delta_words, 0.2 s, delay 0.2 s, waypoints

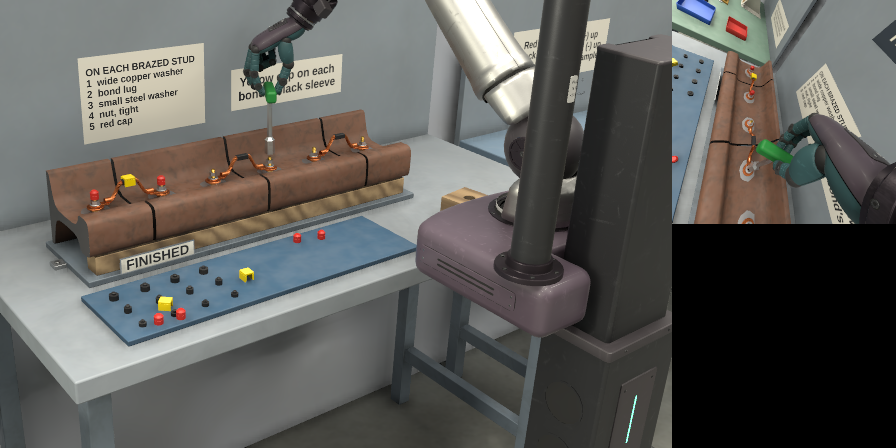R -107 478 1678, 0 100 -1, -99 0 -14, 14, tips 15 33 124, 22 62 125, 6 62 125, -10 43 56, -22 42 51. Base. Camera 1539, 2 41 91, 100 -4 0

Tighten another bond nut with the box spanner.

R right 1 down 6 away 1 close 14t503526489i499486495m499486494r500500500l501499501 B499500500
